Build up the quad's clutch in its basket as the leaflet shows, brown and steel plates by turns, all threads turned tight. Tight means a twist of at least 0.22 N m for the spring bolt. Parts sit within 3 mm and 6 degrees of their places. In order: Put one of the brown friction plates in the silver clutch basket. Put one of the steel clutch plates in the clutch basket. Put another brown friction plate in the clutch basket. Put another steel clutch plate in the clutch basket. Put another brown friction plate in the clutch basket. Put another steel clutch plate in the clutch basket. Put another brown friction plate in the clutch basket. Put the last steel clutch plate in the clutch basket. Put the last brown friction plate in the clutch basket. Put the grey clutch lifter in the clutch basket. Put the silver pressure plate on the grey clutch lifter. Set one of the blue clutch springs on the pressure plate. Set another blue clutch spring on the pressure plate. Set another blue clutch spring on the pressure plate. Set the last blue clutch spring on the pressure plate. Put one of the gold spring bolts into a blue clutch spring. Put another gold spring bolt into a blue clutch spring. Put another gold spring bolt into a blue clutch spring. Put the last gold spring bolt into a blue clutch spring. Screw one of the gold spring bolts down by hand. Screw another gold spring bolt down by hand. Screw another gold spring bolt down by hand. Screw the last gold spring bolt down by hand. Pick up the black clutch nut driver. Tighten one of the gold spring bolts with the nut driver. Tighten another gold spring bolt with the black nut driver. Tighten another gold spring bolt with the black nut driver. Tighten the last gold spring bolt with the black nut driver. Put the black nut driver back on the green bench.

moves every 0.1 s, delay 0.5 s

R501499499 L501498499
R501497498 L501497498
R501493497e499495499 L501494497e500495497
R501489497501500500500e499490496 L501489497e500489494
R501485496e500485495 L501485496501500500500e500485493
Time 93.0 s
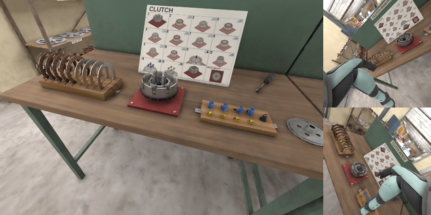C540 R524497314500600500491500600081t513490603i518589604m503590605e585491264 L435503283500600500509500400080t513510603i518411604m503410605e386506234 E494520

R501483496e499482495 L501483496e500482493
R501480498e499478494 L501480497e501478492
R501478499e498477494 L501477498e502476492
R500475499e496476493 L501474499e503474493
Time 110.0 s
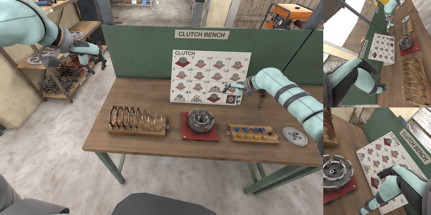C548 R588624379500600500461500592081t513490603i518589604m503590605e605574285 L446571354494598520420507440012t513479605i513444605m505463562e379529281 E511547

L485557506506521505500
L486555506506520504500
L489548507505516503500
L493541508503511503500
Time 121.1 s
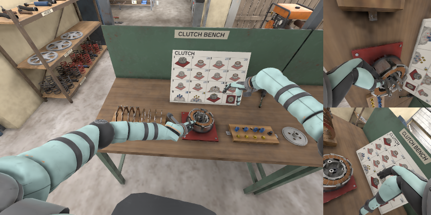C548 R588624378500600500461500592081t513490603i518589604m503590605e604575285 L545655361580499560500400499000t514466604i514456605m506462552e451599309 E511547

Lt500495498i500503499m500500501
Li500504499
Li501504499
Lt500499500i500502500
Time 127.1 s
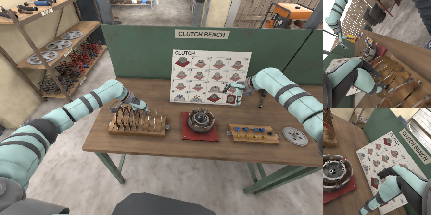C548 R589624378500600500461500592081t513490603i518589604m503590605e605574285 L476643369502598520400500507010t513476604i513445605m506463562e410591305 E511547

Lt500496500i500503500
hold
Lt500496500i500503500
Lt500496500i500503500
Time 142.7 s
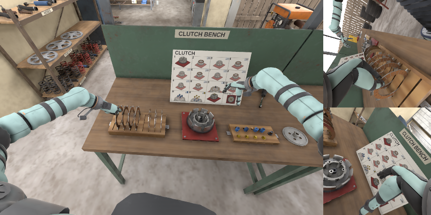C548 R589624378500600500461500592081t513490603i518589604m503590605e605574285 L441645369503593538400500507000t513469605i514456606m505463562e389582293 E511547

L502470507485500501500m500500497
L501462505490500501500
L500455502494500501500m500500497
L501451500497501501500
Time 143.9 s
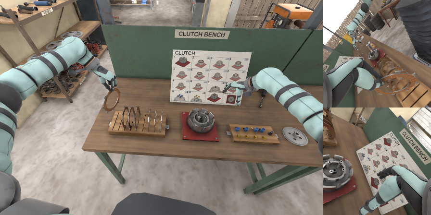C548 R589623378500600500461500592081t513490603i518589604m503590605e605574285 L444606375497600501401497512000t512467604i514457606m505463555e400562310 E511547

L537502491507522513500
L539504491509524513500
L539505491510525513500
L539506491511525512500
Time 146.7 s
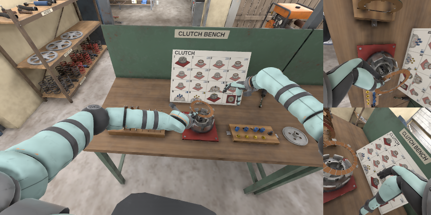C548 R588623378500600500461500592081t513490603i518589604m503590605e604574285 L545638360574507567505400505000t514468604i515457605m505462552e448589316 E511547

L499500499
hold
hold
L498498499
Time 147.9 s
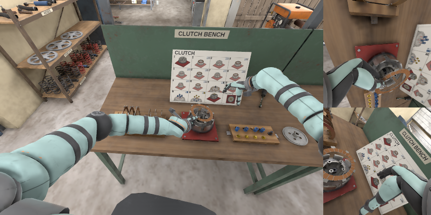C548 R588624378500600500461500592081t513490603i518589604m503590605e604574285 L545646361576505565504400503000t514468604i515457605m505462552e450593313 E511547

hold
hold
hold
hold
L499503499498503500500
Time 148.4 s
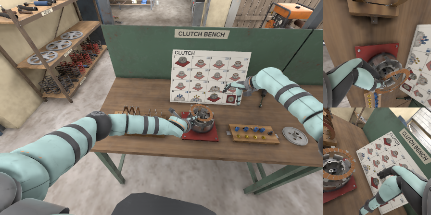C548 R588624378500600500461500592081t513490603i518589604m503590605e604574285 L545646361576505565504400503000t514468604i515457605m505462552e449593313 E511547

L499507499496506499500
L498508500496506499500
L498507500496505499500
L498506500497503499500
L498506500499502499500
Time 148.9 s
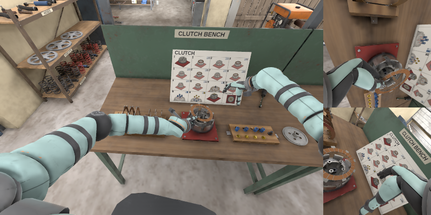C548 R588624378500600500461500592081t513490603i518589604m503590605e604574285 L545646361576505565504400503000t514468604i515457605m505462552e449593313 E511547

L499507499500501500500
L499507498
L499506498
L499506499
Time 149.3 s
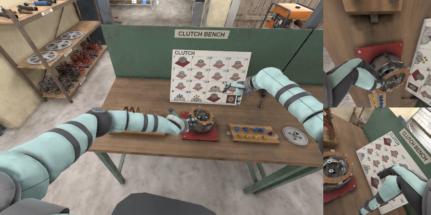C548 R588624378500600500461500592081t513490603i518589604m503590605e604574285 L545650361581508558503400509000t514468604i515457605m505462552e450590315 E511547

L499507499
L499506499
L499503499
hold
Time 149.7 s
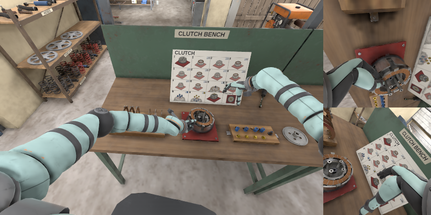C548 R588623378500600500461500592081t513490603i518589604m503590605e605574285 L545653361582508557503401510000t514468604i515457605m505462552e452591314 E511547

hold
hold
L499498499t500494498i500505498
L499497499t500501500i500501500
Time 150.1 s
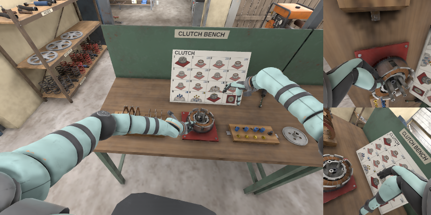C548 R588623378500600500461500592081t513490603i518589604m503590605e604574285 L545657361582508557503401510000t515468604i515458605m505462552e453593313 E511547

Li500499500
L499497499t500502500i500499500
L498497498t500502500i500498500
L497497497t500502500i500496500
L495497495t499505500i499490499m500501504
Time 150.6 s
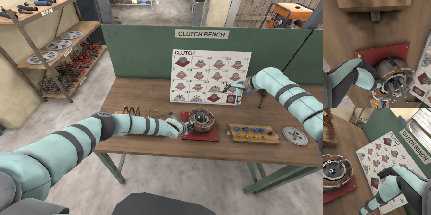C548 R588623378500600500461500592081t513490603i518589604m503590605e604574285 L545657361582508557503401510000t514468604i514457605m505462552e453593313 E511547

L493497494i499488498m500500505
L490497493t499502500i499491499m500500506
L489495491t499499500m500500504
L487487489498499499500i499500501m500500503
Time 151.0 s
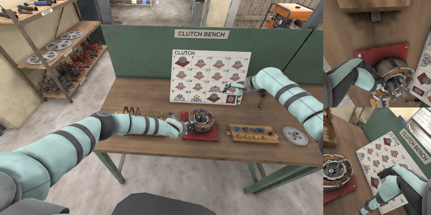C548 R588624378500600500461500592081t513490603i518589604m503590605e604574285 L545657361582508557503401510000t514471605i515457605m505462552e453593313 E511547

L485479489496496498500t499502500i499499500
L483477491492491497500m500500502
L482479493488487495500
L482481495484484494500t500501500
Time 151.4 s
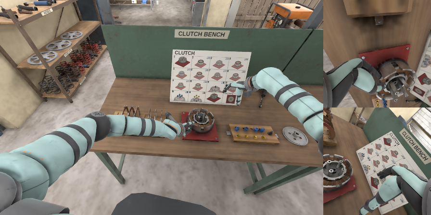C548 R588624378500600500461500592081t513490603i518589604m503590605e604574285 L542656358582508557503401510008t514475605i514446605m505463558e449594313 E511547

L481482497481481493500m500500501e484499498
L481481497481480493500
L481481497481480493500m500500501
L481482498481480493500
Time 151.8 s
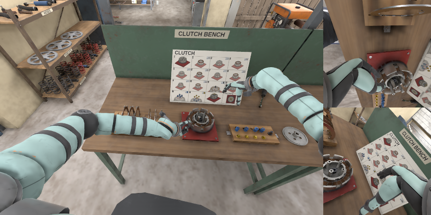C548 R588623378500600500461500592081t513490603i518589604m503590605e605574285 L535648354576511564498402519009t513476605i513445605m506463560e439592314 E511547

L482482498481480493500
L482481498481480493500
L481481499481480493500
L481483500481480493500
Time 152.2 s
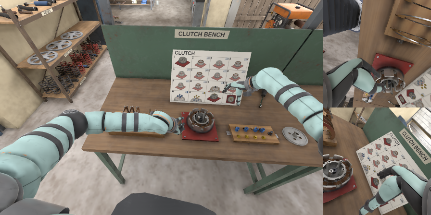C548 R588624378500600500461500592081t513490603i518589604m503590605e605574285 L526641354557525579479412543010t513477605i513445605m506463562e431591313 E511547

L480485501481480493500
L479489504481480493500
L478494508481480493500
L478498510481480493500
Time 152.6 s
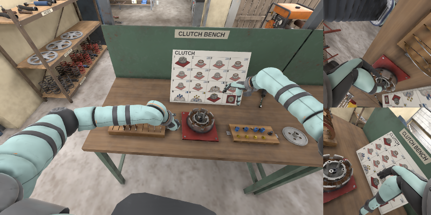C548 R588624378500600500461500592081t513490603i518589604m503590605e605574285 L517634353535544583455431556010t513477605i513445605m506463562e424589313 E511547

L477501511481480493500
L476503513481480493500
L476503513481480493500
L476502512481480493500
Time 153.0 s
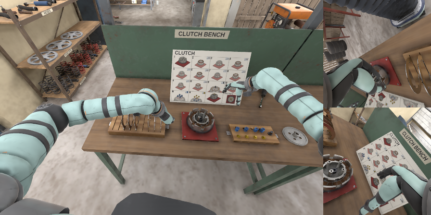C548 R588624378500600500461500592081t513490603i518589604m503590605e605574285 L508629354516565574431454556010t513477605i513445605m506463562e418584313 E511547

L477502512481481493500
L477504512482482494500
L480507512484483495500
L486511510489488496500
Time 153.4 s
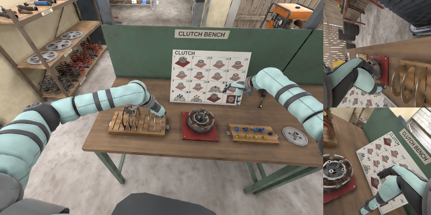C548 R588624378500600500461500592081t513490603i518589604m503590605e605574285 L497631360504584554412477541010t513477605i513445605m506463562e413582312 E511547

L491515506493493497500
L496511503497496499500
L499504501
L500500499
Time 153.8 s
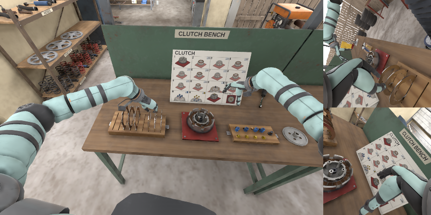C548 R589624378500600500461500592081t513490603i518589604m503590605e605574285 L487634365501596529402496517010t513477605i513445605m506463562e410581311 E511547

hold
L500499499
hold
hold
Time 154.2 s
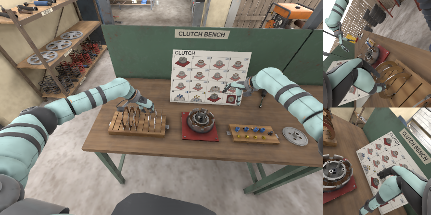C548 R589624378500600500461500592081t513490603i518589604m503590605e605574285 L484639367502598519400500507010t513477605i513445605m506463562e411584310 E511547

hold
hold
hold
L501498498
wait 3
L500504501
L500508502499500500500
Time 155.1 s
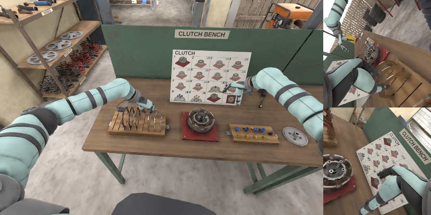C548 R588624378500600500461500592081t513490603i518589604m503590605e605574285 L484640367501598520400500508010t513477605i513445605m506463562e412584310 E511547

L500509502
L500508502
L500507501
L500506500
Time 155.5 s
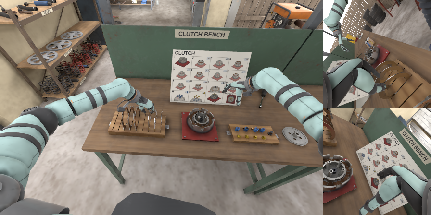C548 R589624378500600500461500592081t513490603i518589604m503590605e605574285 L484640367501598520400500508010t513477605i513445605m506463562e412584310 E511547

hold
Lt500497500i500501500
Lt500495500i500504500
L500499499t500495500
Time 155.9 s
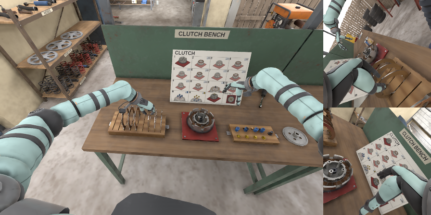C548 R588624378500600500461500592081t513490603i518589604m503590605e605574285 L484645369501598519400500508010t513477605i513445605m506463562e414586310 E511547

Lt500495500i500504500
Lt500495500i500504500
Lt500495500i500504500
Lt500495500i501504500
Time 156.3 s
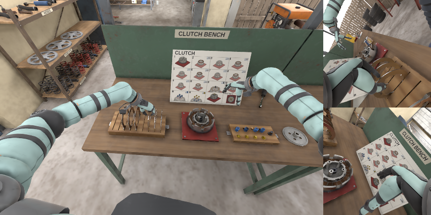C548 R589624378500600500461500592081t513490603i518589604m503590605e605574285 L484646369501598519400500508009t513475605i513445605m506463562e415587310 E511547

Lt500495500i501504500
Lt500496500i501504500
Li500504500
Lt500497499i500502499
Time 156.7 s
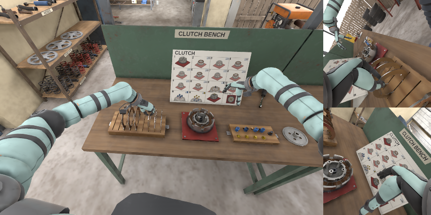C548 R589624378500600500461500592081t513490603i518589604m503590605e605574285 L484646369501598519400500508000t513469605i513450605m506463562e415588310 E511547

Lt501493497i501506497m500500499
Lt501488495i502509496m500500497
Li502510496
L500497499m500500497
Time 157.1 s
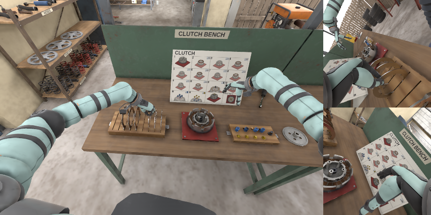C548 R589624378500600500461500592081t513490603i518589604m503590605e605574285 L484646369501598519400500508000t513465605i514453606m506463562e415588310 E511547

L500490501496500500500m500500497
L500482504493500500500
L501476505491500501500m500500497
L501472505490500501500
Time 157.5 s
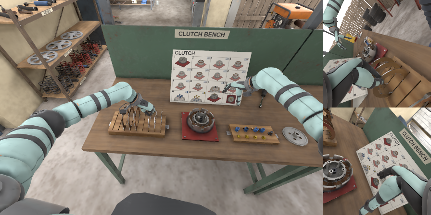C548 R589624378500600500461500592081t513490603i518589604m503590605e605574285 L484646369501598519400500508000t513464604i514454605m506463560e415588310 E511547

L500465504492500501500
L500458503494500501500m500500498
L500453501
L501451499499501501500
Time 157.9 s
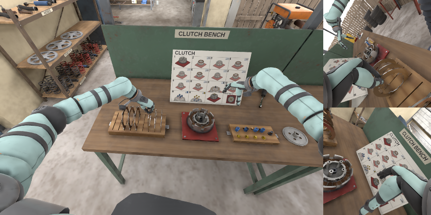C548 R589624378500600500461500592081t513490603i518589604m503590605e605574285 L484642370501599511400500508000t513463604i515454605m506463557e417585312 E511547

L503459497500504502500m500499498
L507471497501508504500
L511484497502511507500
L514494497502513509500
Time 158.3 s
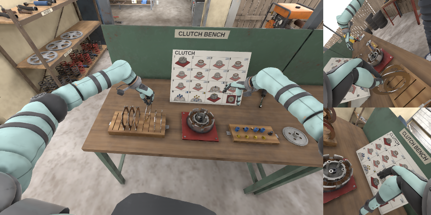C548 R588624378500600500461500592081t513490603i518589604m503590605e605574284 L484626372500600500400500507000t512463604i515454605m506463555e419577316 E511547

L516499496502515511500
L517500495504516511500
L519501494505519512500t503491497
L520502493507521513500
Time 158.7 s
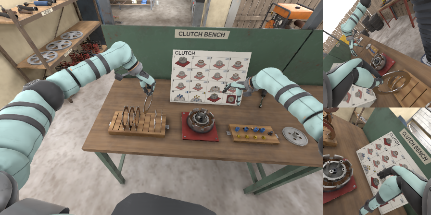C548 R589623378500600500461500592081t513490603i518589604m503590605e605574285 L486610372495600502401495516000t512463604i515454605m506462553e420568320 E511547

L521502493509523514500
L523503492510524513500
L523505492511524512500
L522506492513524511500
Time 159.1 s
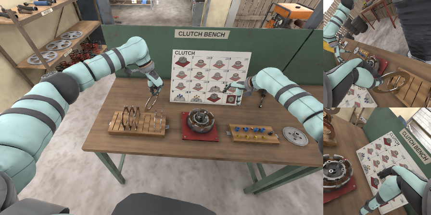C548 R588624378500600500461500592081t513490603i518589604m503590605e605574284 L493611370480598509410478538000t512463604i515454605m506462552e431564323 E511547

L521507492514524510500
L520508492514524509500
L519509492515524508500e512504497
L519510493516524506500
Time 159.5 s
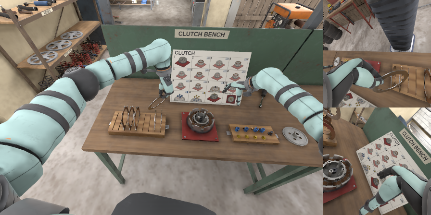C548 R588624378500600500461500592081t513490603i518589604m503590605e605574284 L502613369468589532435455562000t513464604i515454605m506462552e446562325 E511547

L520511493516524504500
L519512493516524502500
L518513493517524501500
L517514494517524500500
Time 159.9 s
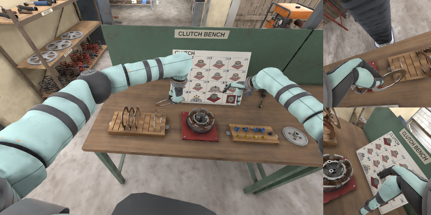C548 R588624378500600500461500592081t513490603i518589604m503590605e604574284 L512616367473575561469433568000t513464604i515454605m506462552e455563324 E511547

L517515494517524498500
L517516495517524496500
L517517495516524495500
L517517496515524494500
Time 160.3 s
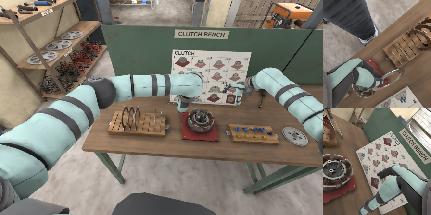C548 R588624378500600500461500592081t513490603i518589604m503590605e604574285 L522622365496555583496416555000t513464604i515455605m506462552e457567323 E511547

L515516497514522493500
L513515498512519492500
L511514498510517492500
L509513499508515493500
